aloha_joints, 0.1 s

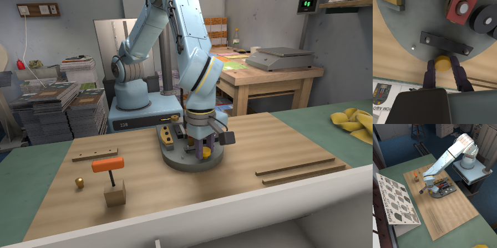R joints -32 47 -25 88 8 59 133, 612 166 59, 0 0 -100, -50 87 0, 28. Torso joints 506. Camera 1021 46 349, -88 19 -44, 23 97 -4
[-0.562, 0.817, -0.441, 1.536, 0.137, 1.029, 2.323, 0.39, 0.506]

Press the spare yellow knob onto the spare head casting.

[-0.561, 0.826, -0.439, 1.536, 0.144, 1.020, 2.323, 0.00, 0.506]
